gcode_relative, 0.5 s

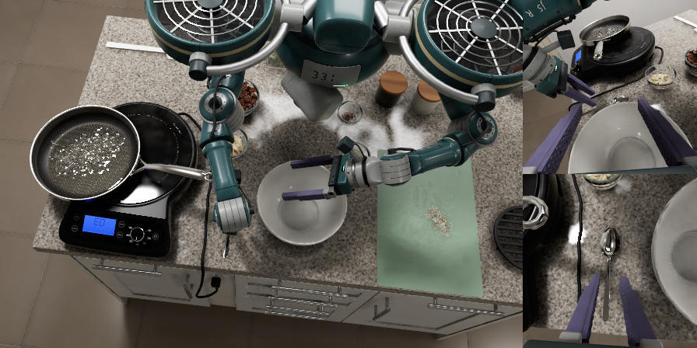R 395 -182 81, -34 -6 -94, 2 100 -8, 28. L 334 -53 187, -2 -85 -52, -97 14 -19, 80. Camera 790 -113 1159, -43 -1 -90, -11 99 4

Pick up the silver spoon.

T1 G91 G1 X-7.3 Y-5.5 Z-52.1 A0.2 B-0.5 C1.3 S27.8
